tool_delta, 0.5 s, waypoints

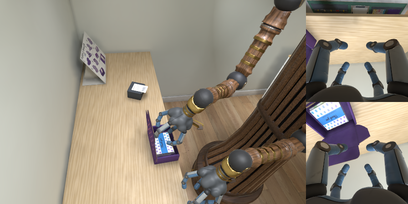R 93 806 541, -51 86 -6, -69 -45 -56, 82, tips 0 -51 179, 51 0 178, 0 50 179, -51 0 179. L 228 906 285, -46 87 -16, 75 29 -59, 82, tips 0 51 179, 50 0 179, 0 -51 179, -50 0 179. Base. Camera 1107, 3 73 68, 100 -5 0

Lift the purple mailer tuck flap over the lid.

R416539517491498477501t500499499i500500500m500501500r500500500 L523446521508491538501t500500500i501500500m500500500r500500500 B500500500
